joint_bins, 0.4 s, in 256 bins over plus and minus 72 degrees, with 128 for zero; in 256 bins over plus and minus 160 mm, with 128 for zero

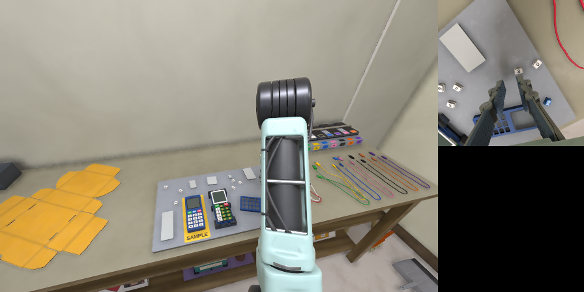R joints 16 39 -17 93 14 50 -17, 500 -250 60, 0 0 -100, -37 -93 0, 25. Torso joints 387. Base. Camera 6 113 659, 79 -21 -57, -25 -97 0

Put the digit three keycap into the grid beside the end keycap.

132 133 128 122 129 130 128 47 128 128 128 128
